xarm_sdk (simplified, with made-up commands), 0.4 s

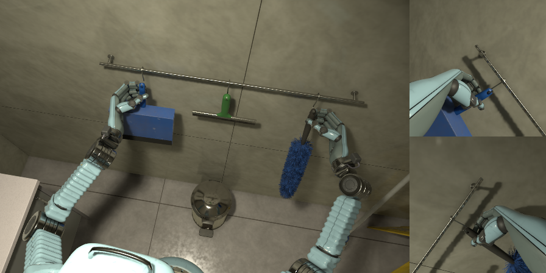R 592 -471 1193, 45 89 -3, 86 -44 -25, 13, tips 16 74 127, 25 104 127, 7 104 127, -11 103 122, -27 122 106. L 655 72 1186, 44 -90 -2, -89 -44 12, 15, tips 16 -74 126, 24 -106 128, 6 -106 127, -11 -107 122, -27 -126 105. Camera 90 -145 2118, 41 1 -91, 5 -100 2
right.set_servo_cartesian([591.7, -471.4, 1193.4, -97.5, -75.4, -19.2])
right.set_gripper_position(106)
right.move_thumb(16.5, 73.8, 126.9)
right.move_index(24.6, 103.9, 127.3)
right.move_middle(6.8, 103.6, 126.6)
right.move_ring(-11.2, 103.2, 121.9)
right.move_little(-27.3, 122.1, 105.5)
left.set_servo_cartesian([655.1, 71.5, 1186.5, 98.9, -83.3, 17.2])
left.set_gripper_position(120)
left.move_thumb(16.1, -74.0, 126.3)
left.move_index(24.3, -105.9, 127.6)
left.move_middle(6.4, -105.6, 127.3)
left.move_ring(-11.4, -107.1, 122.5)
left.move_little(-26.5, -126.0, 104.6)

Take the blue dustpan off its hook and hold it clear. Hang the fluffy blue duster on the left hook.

right.set_servo_cartesian([581.0, -469.2, 1198.3, -104.7, -58.5, -12.2])
right.set_gripper_position(2)
right.move_thumb(17.1, 86.0, 122.4)
right.move_index(23.5, 94.4, 124.9)
right.move_middle(6.4, 98.9, 125.5)
right.move_ring(-11.1, 100.6, 121.6)
right.move_little(-27.3, 122.3, 105.5)
left.set_servo_cartesian([643.0, 75.2, 1192.3, 116.3, -67.2, -0.2])
left.set_gripper_position(1)
left.move_thumb(17.9, -85.8, 122.2)
left.move_index(23.5, -96.6, 125.4)
left.move_middle(6.3, -101.7, 125.9)
left.move_ring(-11.3, -105.1, 121.6)
left.move_little(-26.5, -126.5, 104.5)
